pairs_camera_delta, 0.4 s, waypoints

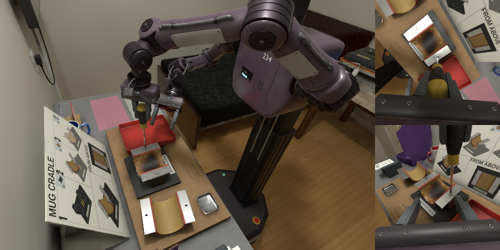R -100 -3 839, -27 90 -34, -96 -23 16, 70. L -152 -33 726, -7 74 67, -97 -21 13, 29. Base. Camera 735, 8 -74 -67

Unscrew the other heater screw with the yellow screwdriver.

R: position x=+0 y=+0 z=+0 | L: position x=+0 y=+0 z=+0 rotation rx=-4.1 ry=+40.1 rz=+36.3 grip=-29 | base forward=+0 left=+0 turn_left=+0.0
